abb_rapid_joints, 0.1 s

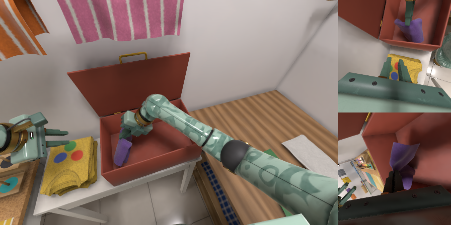R joints 48 1 -50 74 87 -82 65, 479 126 144, -4 71 -70, 3 -70 -71, 3. L joints 98 82 -105 133 79 -58 -10, 432 286 246, 48 -27 -84, -88 -16 -45, 20. Torso joints 327. Base. Head -9 49. Camera 147 -12 640, 65 -10 -75, -15 -99 0
T_ROB_R: MoveAbsJ [48.1,1.1,-50.0,74.3,87.2,-81.7,65.4], vmax, fine, tool0;
T_ROB_R: g_MoveTo 3.0;
T_ROB_L: MoveAbsJ [97.9,82.0,-105.4,133.3,78.8,-57.6,-9.9], vmax, fine, tool0;
T_ROB_L: g_MoveTo 19.7;
Set_torso [327.2];
Set_base [0.0,0.0,0.0];
Set_head [-8.7,48.8];

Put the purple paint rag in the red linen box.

T_ROB_R: g_MoveTo 0.6;
